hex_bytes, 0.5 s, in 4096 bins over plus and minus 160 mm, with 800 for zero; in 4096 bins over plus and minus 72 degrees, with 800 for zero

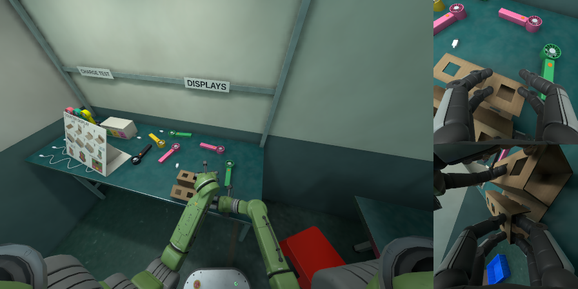R -51 714 325, -85 40 34, 51 78 36, 0, tips 19 -4 145, 18 7 147, -18 7 147, -18 -5 145. L -53 668 437, -7 73 67, 99 0 11, 45, tips 18 30 147, 18 -31 147, -18 -31 146, -18 31 146. Base. Camera 767, 0 70 71, 100 0 0

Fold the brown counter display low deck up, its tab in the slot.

85488783E7AA702A02FFF8008008008007FA7EC8007F77E6800800800800800800800800800A52800800800800800800800800800800800800800800800
